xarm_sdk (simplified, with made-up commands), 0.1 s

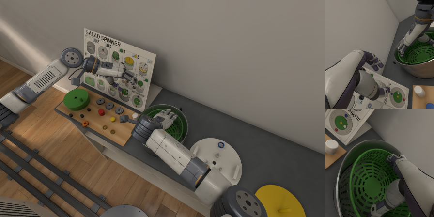R 524 -4 67, -2 -6 -100, 100 8 -3, 96, tips 13 -24 114, 21 130 107, 4 130 108, -12 131 105, -31 125 83. L 582 186 197, 17 -30 -94, -47 81 -34, 50, tips 15 -14 125, 24 -80 125, 6 -79 125, -10 -40 66, -21 -39 59. Base. Camera 241 -194 753, 47 29 -83, 49 -87 -2
right.set_servo_cartesian([524.3, -3.7, 67.4, -178.5, 3.1, 94.9])
right.set_gripper_position(850)
right.move_thumb(12.9, -23.5, 114.5)
right.move_index(21.4, 129.8, 107.1)
right.move_middle(3.6, 130.4, 108.4)
right.move_ring(-12.0, 130.7, 104.8)
right.move_little(-30.9, 125.0, 83.2)
left.set_servo_cartesian([581.7, 185.8, 197.3, -159.9, -0.4, -149.8])
left.set_gripper_position(443)
left.move_thumb(15.1, -14.4, 124.7)
left.move_index(24.1, -79.5, 125.2)
left.move_middle(6.1, -79.4, 125.1)
left.move_ring(-9.7, -40.4, 65.8)
left.move_little(-21.4, -38.7, 59.3)
base.move(0.0, 0.0, 0.0)

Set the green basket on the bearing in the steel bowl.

right.set_servo_cartesian([524.2, -3.3, 63.4, -178.6, 3.1, 94.9])
right.move_thumb(25.2, -57.2, 79.0)
right.move_index(21.2, 130.2, 106.4)
right.move_middle(7.6, 148.4, 94.4)
right.move_ring(-24.0, 149.7, 85.8)
right.move_little(-31.1, 126.0, 82.8)
left.set_servo_cartesian([581.5, 186.0, 197.1, -159.9, -0.4, -149.8])
left.set_gripper_position(442)
left.move_thumb(14.9, -14.0, 124.7)
left.move_index(24.1, -80.2, 125.2)
left.move_middle(6.0, -79.9, 125.1)
left.move_ring(-9.8, -40.4, 65.4)
left.move_little(-21.1, -38.6, 59.2)
base.move(0.0, -0.1, 0.0)
